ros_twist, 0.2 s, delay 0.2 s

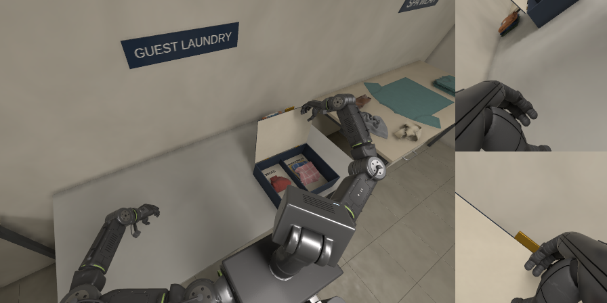R 546 -551 447, 13 9 -99, 99 0 13, 37, tips 13 15 104, 18 64 106, 3 64 105, -10 65 102, -23 66 92. L 496 298 163, 0 0 -100, -43 90 -1, 34, tips 13 -16 105, 18 -63 105, 3 -62 105, -11 -63 102, -23 -65 92. Base. Camera 29 197 1116, 55 -32 -77, -46 -89 5

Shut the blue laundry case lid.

right_twist: {linear: {x: 0.117, y: 0.023, z: 0.004}, angular: {x: 0.00, y: 0.00, z: 0.00}}
right_gripper: {position: 0.036}
right_thumb: {thumb_x: 0.000, thumb_y: 0.000, thumb_z: 0.000}
right_index: {index_x: 0.000, index_y: 0.000, index_z: 0.000}
right_middle: {middle_x: 0.000, middle_y: 0.000, middle_z: 0.000}
right_ring: {ring_x: 0.000, ring_y: 0.000, ring_z: 0.000}
right_little: {little_x: 0.000, little_y: 0.000, little_z: 0.000}
left_twist: {linear: {x: 0.001, y: 0.002, z: -0.001}, angular: {x: 0.00, y: 0.00, z: 0.00}}
left_gripper: {position: 0.034}
left_thumb: {thumb_x: 0.000, thumb_y: 0.000, thumb_z: 0.000}
left_index: {index_x: 0.000, index_y: 0.000, index_z: 0.000}
left_middle: {middle_x: 0.000, middle_y: 0.000, middle_z: 0.000}
left_ring: {ring_x: 0.000, ring_y: 0.000, ring_z: 0.000}
left_little: {little_x: 0.000, little_y: 0.000, little_z: 0.000}
cmd_vel: {linear: {x: 0.000, y: 0.000}, angular: {z: 0.00}}
